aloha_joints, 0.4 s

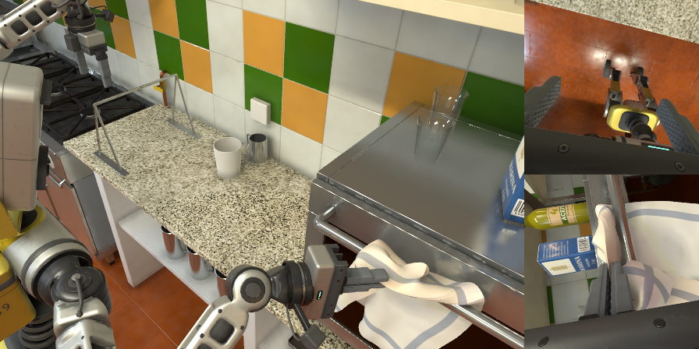R joints 86 115 -57 113 -128 51 130, 361 -634 1362, 80 -59 -14, -17 0 -99, 2. L joints 165 20 -142 62 -27 115 -157, 376 222 1439, 0 0 -100, 0 -100 0, 110. Torso joints 484. Camera -59 -770 1872, 59 54 -61, 68 -74 1
[2.880, 0.343, -2.485, 1.074, -0.476, 2.012, -2.748, 1.00, 1.505, 2.008, -0.986, 1.966, -2.231, 0.882, 2.261, 0.02, 0.484]

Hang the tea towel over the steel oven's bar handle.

[2.880, 0.342, -2.484, 1.074, -0.476, 2.012, -2.749, 1.00, 1.476, 2.052, -1.100, 2.015, -2.272, 0.850, 2.280, 0.04, 0.484]
